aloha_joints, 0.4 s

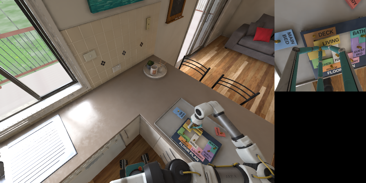R joints 90 107 -82 116 -95 99 21, 279 -536 70, -6 -14 -99, -97 22 3, 7, tips 0 -11 198, 9 5 199, -8 5 199. Torso joints 342. Base. Camera 84 -27 960, 59 -12 -80, -20 -98 -1
[1.574, 1.869, -1.434, 2.027, -1.651, 1.734, 0.370, 0.04, 0.000, -0.011, 0.198, 0.009, 0.005, 0.199, -0.008, 0.005, 0.199, 0.342, 0.000, 0.000, 0.000]

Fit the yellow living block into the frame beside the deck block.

[1.549, 1.848, -1.453, 2.028, -1.678, 1.726, 0.410, 0.02, 0.000, 0.002, 0.193, -0.010, -0.006, 0.191, 0.009, -0.006, 0.191, 0.342, 0.000, 0.000, 0.000]
